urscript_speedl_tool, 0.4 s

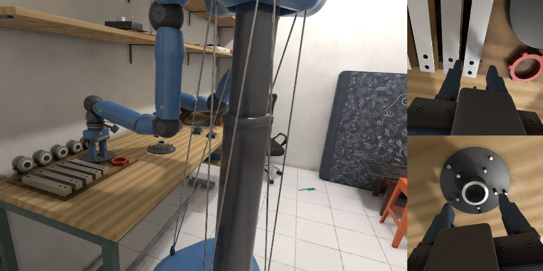R -218 388 1304, 0 100 0, 50 0 87, 76. L -427 400 953, 0 100 0, 40 0 92, 42. Base. Camera 483, 1 29 96, 100 -5 0

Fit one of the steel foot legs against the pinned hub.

speedl(in_tool([0.001, 0.000, -0.022, 0.00, 0.00, 0.00]), a=5) # right
rq_move(49) # right
speedl(in_tool([0.000, -0.002, 0.017, 0.00, 0.00, -0.02]), a=5) # left
rq_move(141) # left
set_base([0.000, 0.000, 0.000])
